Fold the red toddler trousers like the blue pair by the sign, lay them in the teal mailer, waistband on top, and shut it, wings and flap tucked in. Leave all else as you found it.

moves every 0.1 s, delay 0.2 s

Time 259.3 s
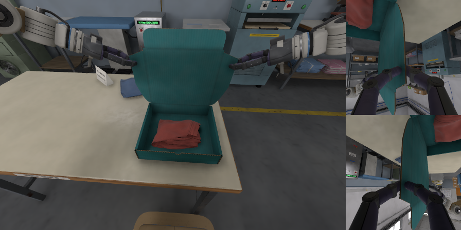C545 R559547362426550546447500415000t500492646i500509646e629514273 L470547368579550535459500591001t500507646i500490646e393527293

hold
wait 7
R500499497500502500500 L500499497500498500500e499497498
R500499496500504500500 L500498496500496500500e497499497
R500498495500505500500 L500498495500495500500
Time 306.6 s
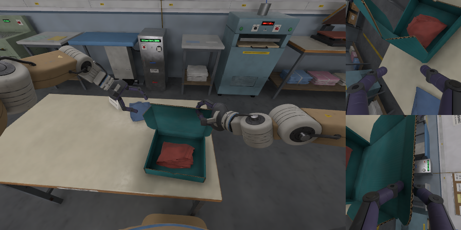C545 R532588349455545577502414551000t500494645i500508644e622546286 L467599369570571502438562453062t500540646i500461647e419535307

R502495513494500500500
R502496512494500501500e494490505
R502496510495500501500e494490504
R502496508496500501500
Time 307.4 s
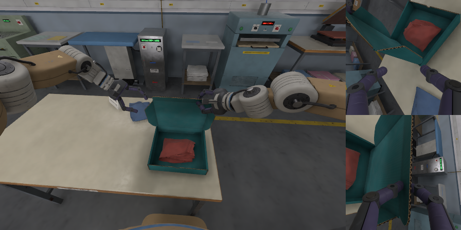C545 R534586359453556568504424565000t500494645i500507644e618538289 L467599369570571501438562453062t500540646i500461647e419535307

hold
R500498498500500500500
Rt500521488i500468478
hold
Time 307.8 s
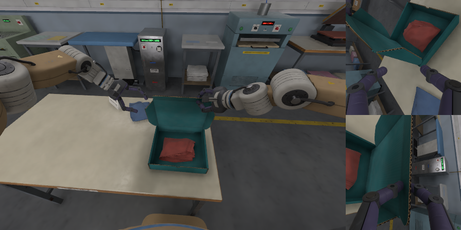C545 R534586360453557567504425566000t500494645i500507644e617538290 L467599369570571501438562453062t500540646i500461647e419535307

hold
hold
R501498499
R501498500
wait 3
R500499498
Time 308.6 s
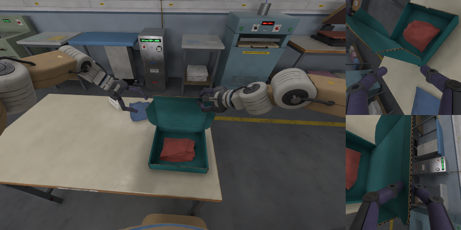C545 R534586361453557567504425566000t500494645i500507644e617537290 L467599369570571501438562453062t500540646i500461647e419535307

R500500498
R500502498
R500503499
R500503499502500500500
R500502498504500500500
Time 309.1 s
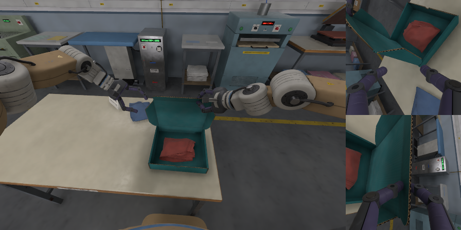C545 R534587360453557567504425566000t500494645i500507644e618538290 L467599369570571501438562453062t500540646i500461647e419535307

R501501498505500500500
R501501499506500499500
R500501500507500499500 L500499497
R500502500509500499500
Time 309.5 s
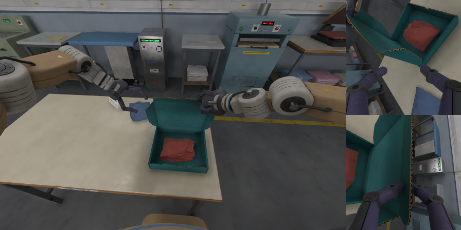C545 R534588361453554570504422562000t500494645i500508644e618540289 L467599369570571502438562453062t500540646i500461647e419535308

R500502500510500499500
R501503500511500499500
R501503501511500500500
R500504501511500499500
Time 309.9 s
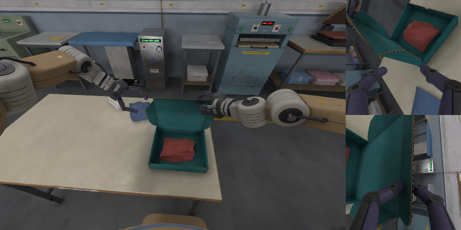C545 R534588361454546576503416554000t500494645i500508644e620545288 L467599369570571501438562453062t500540646i500461647e418535308

R500504501512500499500
R501505501512500499500e496519498
R501505501512501499500e495517499
R501506501512501499500
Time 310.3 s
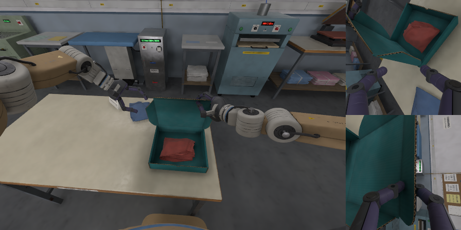C545 R534589362454533583502407538000t500495644i500509645e621552286 L467599369570571502438562453062t500540646i500461647e419535308

R501506502511500499500
R501506502510500498500t500517490i500464476
R501506502510500498500
R501506501509500499500
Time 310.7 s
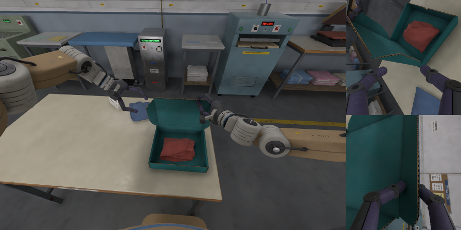C545 R534589363454521587502403524000t500497644i500511645e619558286 L467599369570571502438562453062t500540646i500461647e419535308

R501506501507501499500
R501506501506501499500
hold
R501506499502500499500
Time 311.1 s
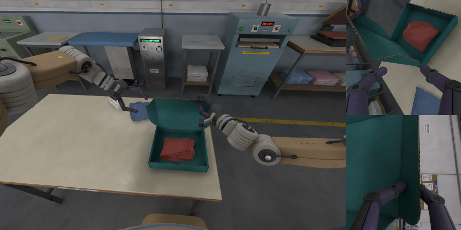C545 R534590365455510589501401511000t500497643i500511645e617564285 L467599369570571502438562453062t500540646i500461647e419535308

R501505499501500499500
Rt500515491i500463475
hold
hold
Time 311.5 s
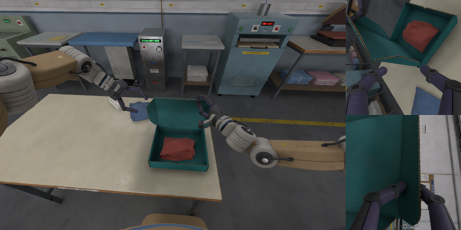C545 R534590365455507589501400508000t500497643i500511645e616566285 L467599369570571502438562453062t500540646i500461647e419535308

hold
R501504500t500518489i500458469
R501505502t500519489i500457468
R501505503
R502504504i500457467
R502504506
R502504507
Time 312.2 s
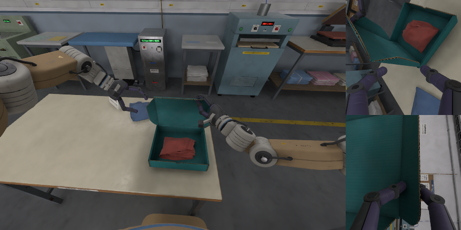C545 R534590366455507589501400508000t500497643i500511645e616566285 L467599369570571502438562453062t500540646i500461647e419535308

R502505507
R502505507500500499500
R502506507502500498500
R502506507503500498500
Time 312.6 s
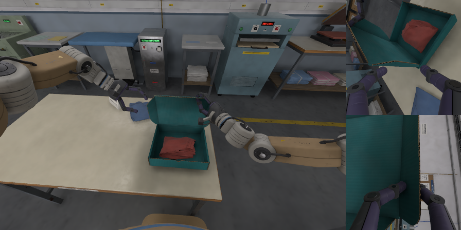C545 R535590369455507589501400508000t500497643i500511645e615565286 L467599369570571502438562453062t500540646i500461647e419535308

R502507506505500499500
R501508504506500499500
R501509503507500498500e488510502
R501509501508501498500e487511501
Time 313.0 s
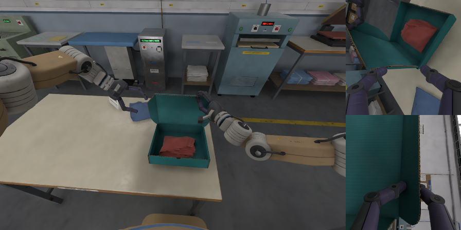C545 R535590372455502589500400503000t500497643i500511645e613567286 L467599369570571502438562453062t500540646i500461647e419535308

R501509499509501498500
R501510498510500498500
R501510499511500498500
R501510499511500498500
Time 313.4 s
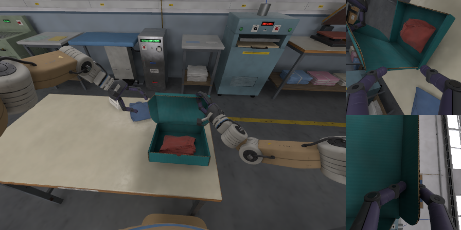C545 R535591374455492589499400490000t500498643i500511645e608571287 L467599369570571502438562453062t500540646i500461647e419535308

R501509498511500498500
R501509498511500498500
R501509498511501499500
R501508498510501499500
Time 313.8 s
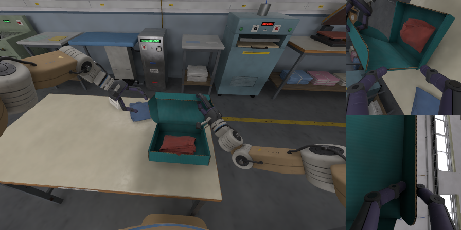C545 R535593374455478586497403474000t500497644i500511645e602578285 L467599369570571502438562453062t500540646i500461647e419535308

R501508498509500499500
R501507498508500499500
R501507498506500499500
R501506498505501499500
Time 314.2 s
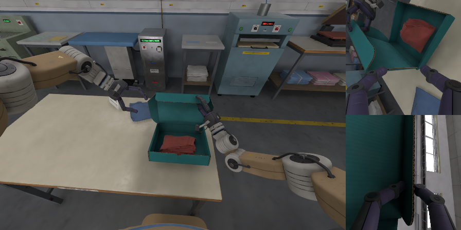C545 R535594374455465582497409459000t500497644i500510645e593585283 L467599369570571502438562453062t500540646i500461647e419535308

R501505498503500499500
R501505497501500499500
hold
hold
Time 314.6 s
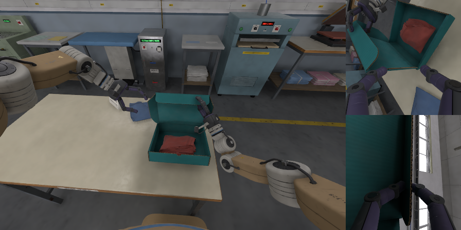C545 R535595374454458579496413451000t500497644i500510645e583590281 L467599369570571502438562453062t500540646i500461647e419535308

hold
L500498498
L499497498
R501502497497500500500 L497496498
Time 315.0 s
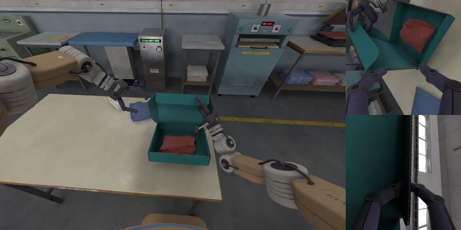C545 R535595374454458578495413451000t500497644i500510645e582590280 L467599369570571502438562453062t500540646i500461647e419535308

R501502497495500500500 L497496498
R501501497494500500500 L497496498
R501500497494500500500 L497497498
R501499497493500500500 L497497498
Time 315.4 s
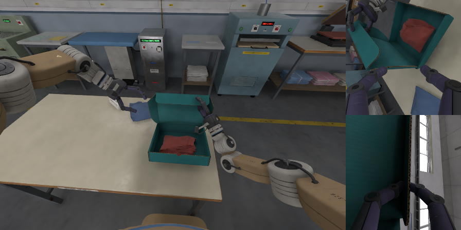C545 R535595374455459579496412452000t500497644i500509645e586589281 L466598369570571502438562453062t500540646i500461647e419534308

R501500497491500500500 L498497498
R501499496491499500500
R501499496490499500500 L500498497
R501499496490500500500
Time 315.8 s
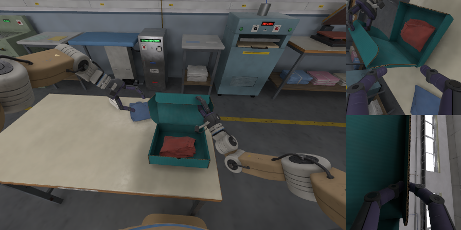C545 R535595373455467583496408462000t500496644i500509644e595584283 L464597370570571502438562453062t500540646i500461647e418534308

R501498497489500500500
R501497497489499501500
R501497497489499501500
R501497497488500501500
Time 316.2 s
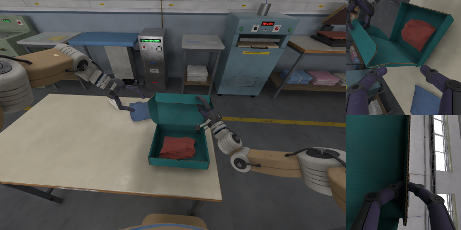C545 R535594372455479587497403475000t500496644i500509644e603579284 L464597369570571502438562453062t500540646i500461647e418534307

R501497497488500500500t500521487i500460469
R501496498488500500500
R501496498488500501500
R501496497489500501500
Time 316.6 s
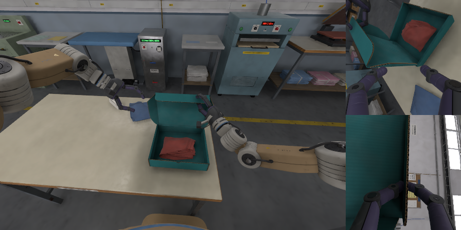C545 R535592372455493589498400491000t500496645i500508644e609573285 L464597369570571501438562453062t500540646i500461647e418534307

R501495498489499501500e509481504
R501495499489499500500
R501495499489500500500
R500495499490500501500
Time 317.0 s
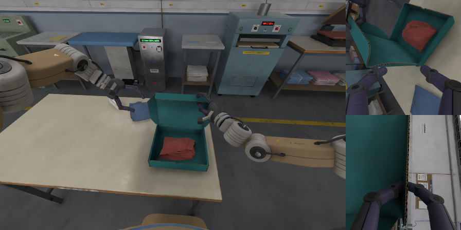C545 R535591371455507589500400507000t500495645i500508644e614566286 L464597369570571501438562453062t500540646i500461647e418534307

R500495498491500501500
R500495499491499501500t500523486i500461470
R500495499492499501500
R500496499493500501500
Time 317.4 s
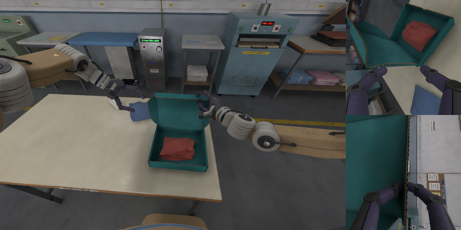C545 R535590371455519587501402522000t500495645i500508644e617560286 L464597369570571501438562453062t500540646i500461647e418534307

R500495499494500500500
R500496499495500500500
R501496499496500500500
R501497499497500501500
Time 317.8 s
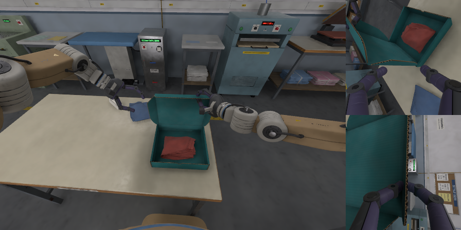C545 R535589371455528585501405532000t500495645i500507644e618555287 L464597369570571501438562453062t500540646i500461647e417534307

R500497498
hold
hold
R500498499500500500500
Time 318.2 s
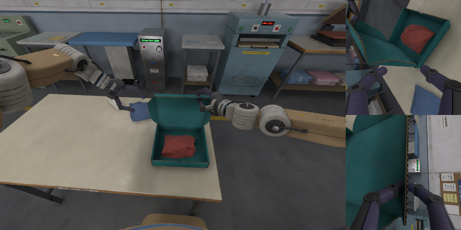C545 R535589371454532583502407537000t500495645i500507644e618554287 L464597369570571501438562453062t500540646i500461647e417534307

hold
hold
hold
hold
R500498498t500524485i500462471
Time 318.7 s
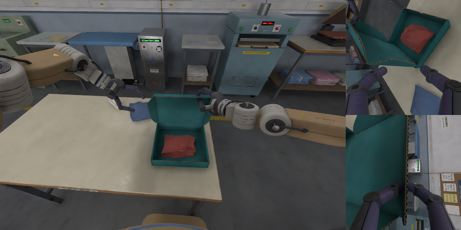C545 R535589371454532583502407537000t500495645i500507644e618553287 L464597369570571501438562453062t500540646i500461647e417534307

R500499496501500500500
R500499494
R500500492502500500500
R500500491e501501499
R500501489503500500500e501502499
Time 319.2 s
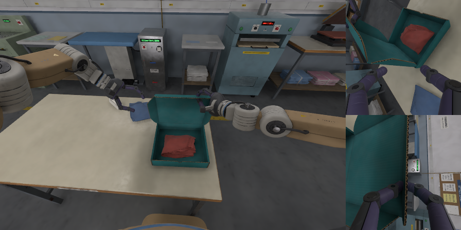C545 R535589370454531583502407536000t500495645i500507644e619554287 L464597369570571501438562453062t500540646i500461647e417534307

R499500488503500500500e501505498
R499501486503500500500e501510496
R499501486504501500500e501509496
R499501485505500500500
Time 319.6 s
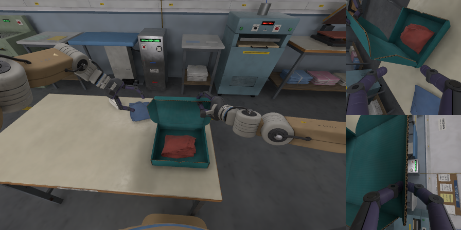C545 R535589366454529584501406533000t500495645i500507644e620555286 L464597369570571501438562453062t500540646i500461647e417534307

R499502484505500500500
R500502484504500500500
R499503483504500500500
R498502483504500500500 L501499496501500500500
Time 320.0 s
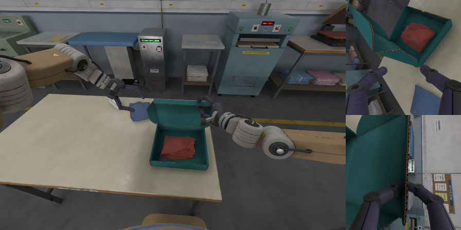C545 R535591360455524586501404527000t500495645i500507644e621559284 L464597369570571501438562453062t500540646i500461647e417534307

R498502483504500500500 L501499495
R498503484503500500500 L501499495501501499500
R498503484 L501500494502502499500
R498502485502500500500t500524484i500463472 L502500493502502499500
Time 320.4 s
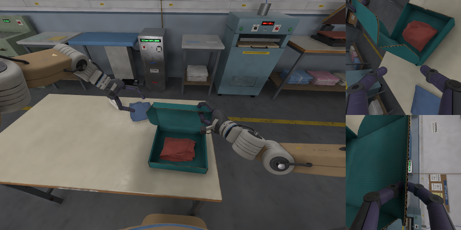C545 R534592353455520587501403523000t500495645i500508644e621564281 L464597369570571502438563453062t500540646i500461647e416534307

R498501487e496507499 L502500492502502499500
R498500488e496505500 L503501492502502499500
R497499489501499500500e498504499 L503501491502502498500
R498499489e499505498 L503501491502502498500
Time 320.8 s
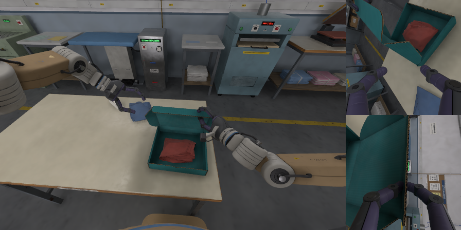C545 R533593348455519587501402521000t500495645i500508644e620568279 L465598367571570502437565457062t500540646i500461647e413534306

R498499489e498505498 L503500491503503498500
R498499489e498504499 L503501490503503499500
R498499489 L503500490503503499500
R498499489 L504501490502503498500
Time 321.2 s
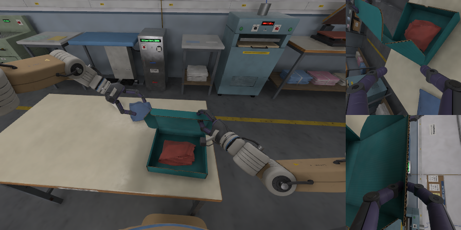C545 R533593344454518587500402521000t500495645i500508644e620571278 L466599364573568502437568462062t500540646i500461647e409535304

R498498490 L504501490503503498500
R498498490 L504501491503502498500
R497498490 L503500491503502498500
R498499490 L503500490503503498500
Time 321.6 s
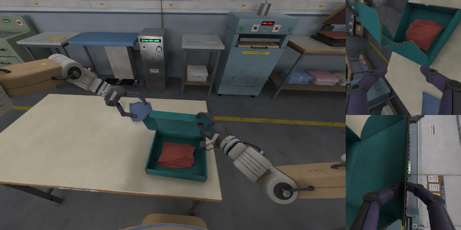C545 R532593341454518587501402521000t500495645i500508644e619573277 L468600361575567501437571467062t500540646i500461647e405537303

R498499491 L503501490502503499500
R498499492 L504501491502503499500
R499499493 L503500492502503498500
R499499494 L503500493502502498500
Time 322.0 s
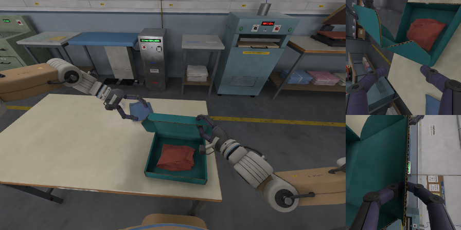C545 R531593337454518587500402521000t500495645i500508644e618576276 L469601358576565501438573472062t500540646i500461647e402538301

R499499496500499501500 L503500493502502499500
R499500497 L502501493502502499500e499499498
R501500499499500500500 L502500494
R501501499 L502499496501501499500
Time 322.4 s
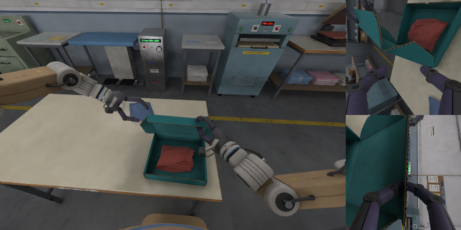C545 R530594336453518587501402521000t500495645i500508644e618577276 L470601355577564500438575476062t500540646i500461647e400539300

R501501500 L502499497
L501499498501501500500
L501499498
hold
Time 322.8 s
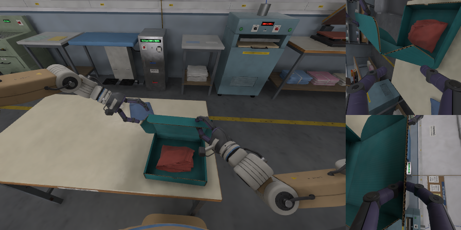C545 R530594336454519587501402521000t500495644i500508644e618577276 L471602354578563500439576478062t500540646i500461647e399539300

hold
Rt500524484i500463473
hold
hold
L501498499
L501498500
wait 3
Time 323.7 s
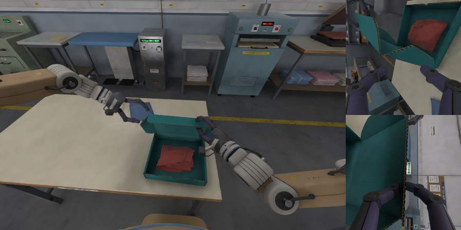C545 R530594337454519587501402521000t500495644i500508644e618577276 L471602354578563500439576479062t500540646i500461647e399539300

L502498498
L503498498500501501500
L504499498499503501500
L505499497499503502500
L506498496499503502500
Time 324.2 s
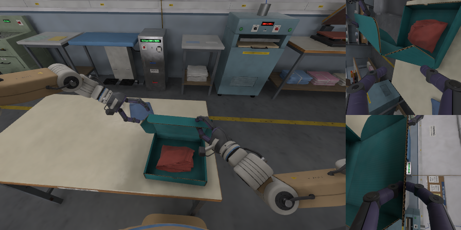C545 R530594337454519587501402521000t500495644i500508644e618577276 L472602354577563499438576479062t500540646i500461647e400539300

L505498495499503502500
L505499495499503501500
L505499494500503501500
L504500492500502502500
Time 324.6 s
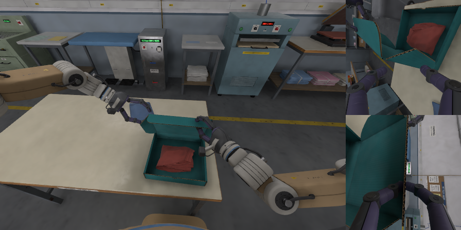C545 R530594337454519587501402521000t500495644i500508644e618577276 L473602353576565494435574481062t500540646i500461647e403537302

L503500491
L502499494
hold
hold
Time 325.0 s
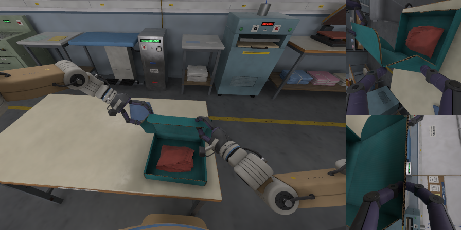C545 R530594337454519587501402521000t500495644i500508644e618577276 L475602351574566492433573482062t500540646i500461647e404537302

Rt500519488i500471482
Rt500507497i500489496
Rt500499500i500501500
Rt500497500i500503500
R500500499t500495500i500504500
Rt500478501i500517501
Rt500469501i500533500
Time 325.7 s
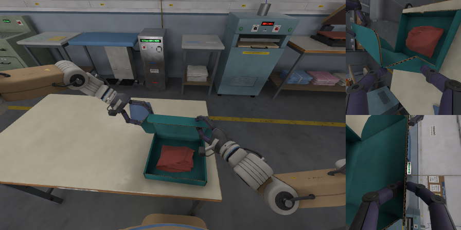C545 R530594337454519587501402522002t500493645i500512645e618577276 L475602350574566492434573482062t500540646i500461647e403537302

Rt500474501i500529501
Ri500515500
Ri500502500
hold
